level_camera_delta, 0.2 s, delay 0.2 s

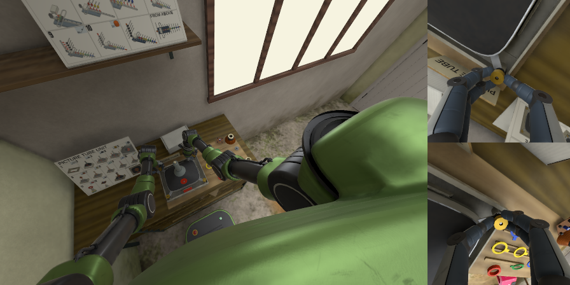R -149 940 463, 10 97 20, 45 -22 87, 13, tips 0 -15 145, 12 12 145, -12 18 147. L -376 940 359, 14 98 17, -63 22 -74, 12, tips 0 16 144, 12 -17 147, -12 -11 145. Base. Camera 1820, 0 85 52, 100 0 0

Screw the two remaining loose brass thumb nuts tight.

R502500500500515500487t500513495i500496499m500486495 L502500498500500500488t500491496i500519492m500502499 B500500500
